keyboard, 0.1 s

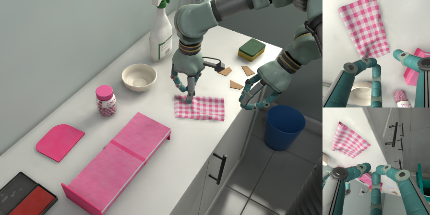R 248 695 654, -57 81 -15, 17 -7 -98, 8, tips 0 -21 147, 7 3 146, -7 3 146. L 79 699 720, 0 100 0, 12 0 -99, 24, tips 0 45 146, 7 -3 146, -7 -3 146. Camera 1593, 0 74 68, 100 0 0

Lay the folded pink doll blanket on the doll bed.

R> d16 r8 w8 e1 l2 x2 L> d2 r2 w2 x3
